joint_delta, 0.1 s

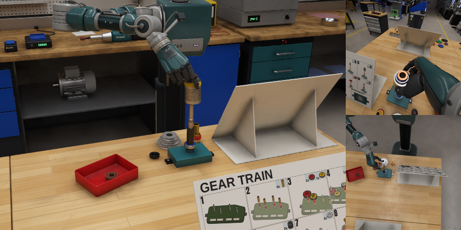R joints 110 59 -103 114 87 -45 63, 541 -80 1138, -6 50 -86, 99 13 0, 30, tips 16 16 125, 16 76 125, 6 45 62, -10 43 55, -22 42 51. Torso joints 736. Base. Camera 1736 -421 1583, -89 21 -41, 22 97 1

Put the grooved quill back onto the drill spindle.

R465505490507457529515485t504530493i503472493m500500500r500500500l500500500 B500500500
